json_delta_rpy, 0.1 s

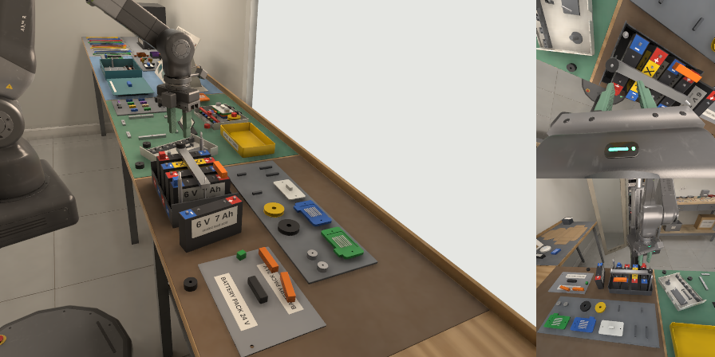R 460 -126 1027, 0 -1 -100, 31 -95 1, 40. Base. Camera -27 -1010 1433, 60 64 -48, 75 -66 8

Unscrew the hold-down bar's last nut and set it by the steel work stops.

{"arm": {"position": {"x": 5.1, "y": 9.9, "z": -4.2}, "rotation": {"roll": -0.3, "pitch": 0.1, "yaw": -2.2}}}
